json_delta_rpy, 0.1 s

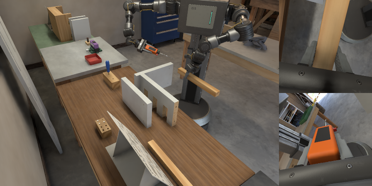R 271 -351 209, -8 96 -25, 82 -8 -57, 42. L 479 35 157, -19 -29 -94, -84 55 0, 38. Base. Camera 1802 257 937, -73 -35 -59, -43 90 -1

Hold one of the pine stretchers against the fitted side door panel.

{"right": {"position": {"x": -6.1, "y": -2.9, "z": -11.1}, "rotation": {"roll": 1.8, "pitch": 3.0, "yaw": -2.0}, "grip": 0.29}, "left": {"position": {"x": -1.2, "y": 0.5, "z": -9.3}, "grip": 0.25}}
